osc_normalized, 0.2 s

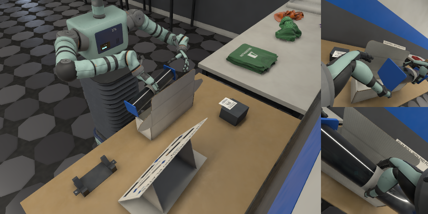R 481 -45 1005, 2 23 -97, 100 -1 2, 60, tips 5 2 104, 19 74 105, 5 75 106. L 470 159 1045, 1 -93 -38, -100 -1 1, 81, tips 13 15 101, 18 -93 102, 3 -94 103. Base. Camera 1113 -639 1705, -50 52 -69, 73 69 -1

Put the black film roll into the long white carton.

[0.154, 0.159, -0.037, -0.108, -0.065, -0.062, -0.10, 0.000, 0.000, 0.000, 0.000, 0.000, 0.000, 0.000, 0.000, 0.000, 0.001, 0.051, 0.081, 0.114, -0.135, -0.024, -1.00, 0.000, 0.000, 0.000, 0.000, 0.000, 0.000, 0.000, 0.000, 0.000, 0.000, 0.000, 0.000]
